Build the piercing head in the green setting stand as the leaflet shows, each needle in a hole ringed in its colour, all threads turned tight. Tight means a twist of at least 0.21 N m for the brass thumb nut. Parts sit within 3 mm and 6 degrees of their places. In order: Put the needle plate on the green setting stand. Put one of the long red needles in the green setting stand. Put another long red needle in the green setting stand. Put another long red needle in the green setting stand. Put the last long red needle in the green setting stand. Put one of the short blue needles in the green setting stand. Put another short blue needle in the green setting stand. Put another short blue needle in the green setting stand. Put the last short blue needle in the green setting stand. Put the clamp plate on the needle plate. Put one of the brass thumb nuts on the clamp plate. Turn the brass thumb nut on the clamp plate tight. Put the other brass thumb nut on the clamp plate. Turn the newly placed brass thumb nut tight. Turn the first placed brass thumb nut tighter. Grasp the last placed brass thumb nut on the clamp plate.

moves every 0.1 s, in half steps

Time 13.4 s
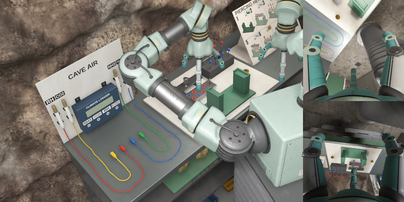C542 R587710508500600500404500471142t500418647i571541647m429541647e652672524 L513705504500600500596500530142t500582647i571459647m429459647e459662462

R501498497 L501498497
B501499503
B502497512
B504494524
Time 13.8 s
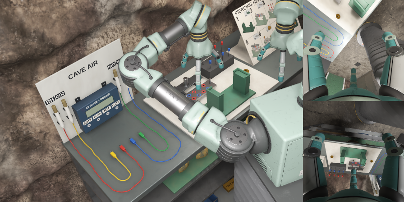C542 R585710509500600500405500469142t500418647i571541647m429541647e651672526 L512705503500600500595500531142t500582647i571459647m429459647e459662461

B507491537
B510489548
B512487558
B513485566
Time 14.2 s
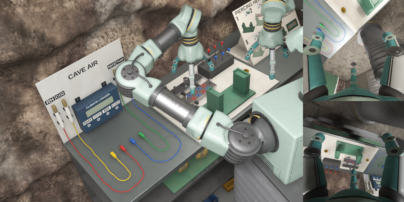C542 R575710514500600500410500456142t500418647i571541647m429541647e639672538 L503705498500600500589500545142t500582647i571459647m429459647e457662450

B514483573
B515482578
B516482581
B517481582
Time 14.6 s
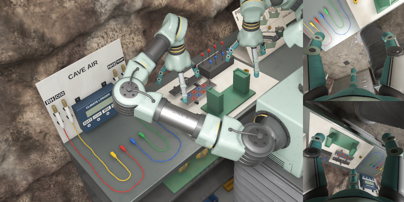C542 R557710519500600500422500437142t500418647i571541647m429541647e615672556 L491705487500600500577500564142t500582647i571459647m429459647e456662431

B516481581
B516482578
B515484573
B513485566
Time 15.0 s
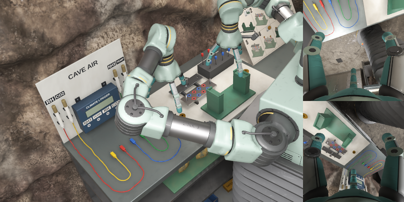C542 R539710520500600500438500422142t500418647i571541647m429541647e587672569 L481705475500600500561500579142t500582647i571459647m429459647e460662411

B511487557
B509489547
B507492536
B504494524
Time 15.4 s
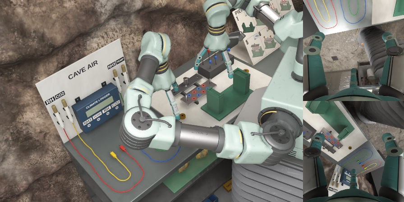C542 R529710519500600500448500414142t500418647i571541647m429541647e568672574 L477705466500600500551500586142t500582647i571459647m429459647e465662399

B502497512
hold
hold
hold
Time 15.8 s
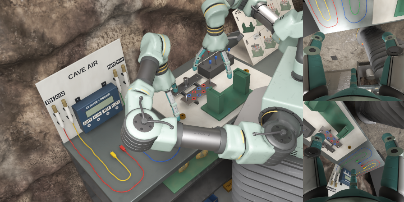C542 R528710518500600500450500414142t500418647i571541647m429541647e565672574 L477705465500600500550500587142t500582647i571459647m429459647e466662398

hold
hold
R497504510500478500500 L502498489
R494510519500454500500 L505498473
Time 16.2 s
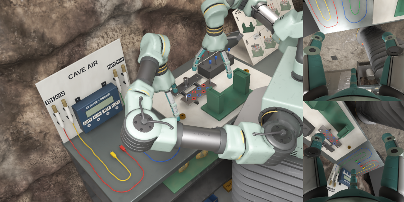C542 R528711519500600500455500411142t500418647i571541647m429541647e565672574 L477705464500600500550500587142t500582647i571459647m429459647e466662397

R488516532500428500500 L507498444
R486518537500414500500 L509496418
R483520540501406502500 L511496394
R483522542501404502500 L510496381
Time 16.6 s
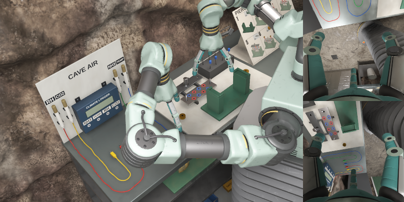C542 R525714526500600500504500400142t500418647i571541647m429541647e570671576 L478705450500600500550500587142t500582647i571459647m429459647e467663385

R483522542501404502500 L512498374
R484522544501404502500 L512498374
R482522545501404502500 L510498381
R482522545501404502500 L509498397
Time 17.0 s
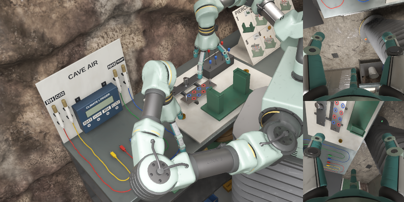C542 R521719533500600499558500419142t500418647i571541647m429541647e574671578 L479705429500600501550499587142t500582647i571459647m429459647e473666364

R482522545502404499500 L507498421
R484522544502404499500 L506498447
R484522544500402500500 L505498473
R482524545501402502500
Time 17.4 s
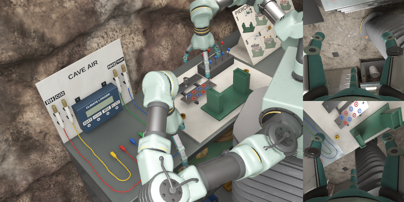C542 R518723541501600500593499464142t500418647i571541647m429541647e577670579 L480705419500600501550500587142t500582647i571459647m429459647e478668353

R483524547501404502500
R485524546501404502500
R484524544500404500500
R485524542500404500500
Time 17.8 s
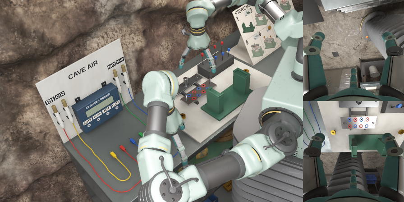C542 R515728549500600500598500521142t500418647i571541647m429541647e578671580 L480705420500600500550500587142t500582647i571459647m429459647e478668353

R485528540500404500500
R486530537501404502500
R485534535501402502500
R489536534501404502500
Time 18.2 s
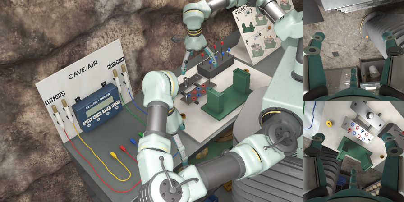C542 R512733556500600500570500572142t500418647i571541647m429541647e578671580 L480705420500600500550500587142t500582647i571459647m429459647e478668353

R490540531500404500500
R491542529500404500500
R492546524500404500500
R491546522501404502500
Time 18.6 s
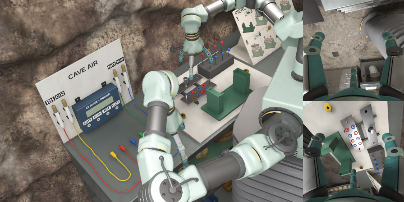C542 R510741561500600500519500598142t500418647i571541647m429541647e577674580 L480705420500600500550500587142t500582647i571459647m429459647e478668353

R493548517501404502500
R495548515501402502500
R498550511500404500500
R499550509500408500500
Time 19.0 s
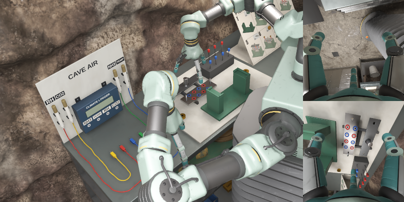C542 R508750564500600500462500593142t500418647i571541647m429541647e576677580 L480705420500600500550500587142t500582647i571459647m429459647e478668353

R500552506500428500500
R501552502500450500500
R501546502501474502500
R502538499
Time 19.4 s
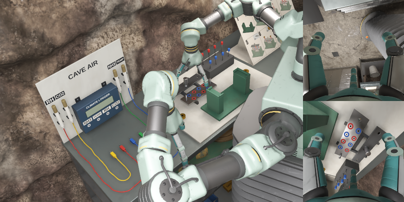C542 R508759564500600500437500578142t500418647i571541647m429541647e575681580 L480705420500600500550500587142t500582647i571459647m429459647e478668353

R502522499
hold
hold
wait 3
R504494501 L504496499
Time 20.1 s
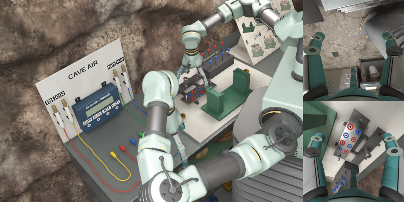C542 R508762564499600500437500577142t500418647i571541647m429541647e574683581 L480705420500600500550500587142t500582647i571459647m429459647e478668353

hold
hold
R504496499 L504496499
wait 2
Rt500499498i497498500m503498500
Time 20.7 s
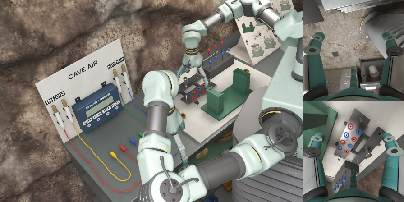C542 R508761564499600500437500578142t500418647i571541647m429541647e575683581 L480704419500600500550500587142t500582647i571459647m429459647e479668353

Ri483490505m517490505
Rt500500499i483490505m517490505
Rt500504500i483490504m517490504
Rt500505501i487493502m513493502
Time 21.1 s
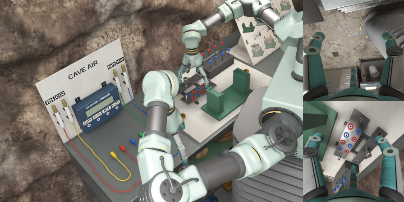C542 R508761564499600500437500578123t500419645i555532651m445532651e575683581 L480704419500600500550500587142t500582647i571459647m429459647e479668353

Rt500505501i490494500m510494500
Rt500506501i492496500m508496500
Rt500509501i494496499m506496499
Rt500509500i494497498m506497498
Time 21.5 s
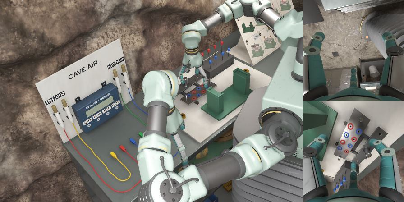C542 R508761564499600500437500578101t500427647i544525651m456525651e575683581 L480704419500600500550500587142t500582647i571459647m429459647e479668353

Ri495497498m505497498
Ri495497498m505497498
Ri495497498m505497498
Ri495497497m505497497
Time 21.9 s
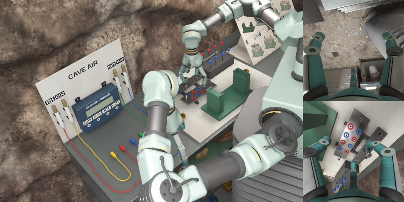C542 R508761564499600500437500578087t500433646i537522649m463522649e575683581 L480704419500600500550500587142t500582647i571459647m429459647e479668353

R502500499i495497497m505497497
R503510501t500499500
R503526503
R505552509501500497500
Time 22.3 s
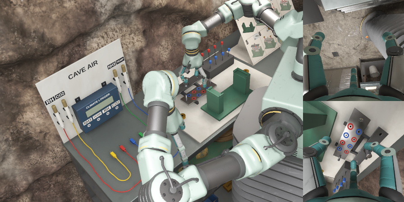C542 R508763564499600500437500577079t500432646i532519646m468519646e575684581 L480704419500600500550500587142t500582647i571459647m429459647e479668353

R509574512
R508582510
R506576506
R503556503
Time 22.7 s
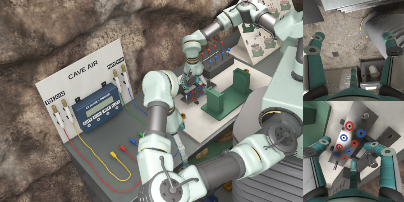C542 R509776566501600500437500578079t500432646i532519646m468519646e573691581 L480704419500600500550500587142t500582647i571459647m429459647e479668353

R504538501
R503518501
hold
R502500499
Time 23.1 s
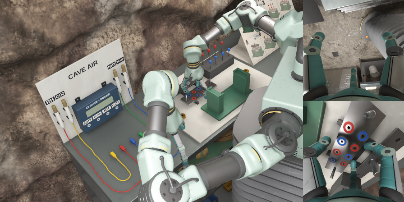C542 R509782566501600500437500578079t500432646i532519646m468519646e572694580 L480704419500600500550500587142t500582647i571459647m429459647e479668353

Rm499501501
Rm498501502
hold
Ri501500501m497501502
Rt500526500m497500501
Rt500528500i502500502m496500500
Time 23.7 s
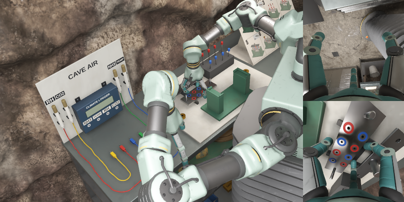C542 R509782566501600500437500577071t500443647i532519647m468519648e572695580 L480704419500600500550500587142t500582647i571459647m429459647e479668353

Rt500527500i503501502m496500499
Rt500525497m495499498
Rt500527495i504498501m495497498
Rt500527494i505495500m494494498
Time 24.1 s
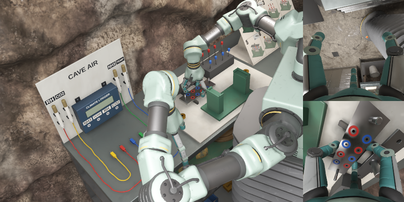C542 R509782566501600500437500577067t500455648i531524648m468523646e573695580 L480704419500600500550500587142t500582647i571459647m429459647e479668353

Rt500527493i506490498m494490498
hold
hold
hold
R499486503
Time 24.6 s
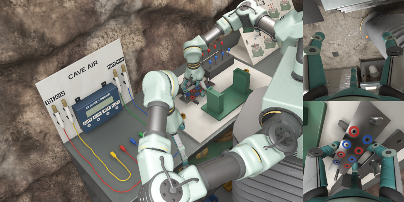C542 R509782566501600500437501577067t500456647i532524646m468524645e573695580 L480704419500600500550500587142t500582647i571459647m429459647e479668353

R499474503
R499452503i501493500m500494502
R500428500i501488500m501488502
R501402497i498484500m500485503
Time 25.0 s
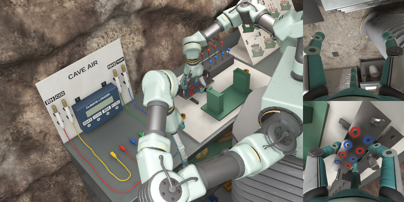C542 R509775567501600500437500578069t500458647i533526647m467527648e573691581 L480704420500600500550500587142t500582647i571459647m429459647e479668353

R505378496i494482499m502484502
R512366491i492480497m506481499
R522368486i491480496m507481496
R550388473
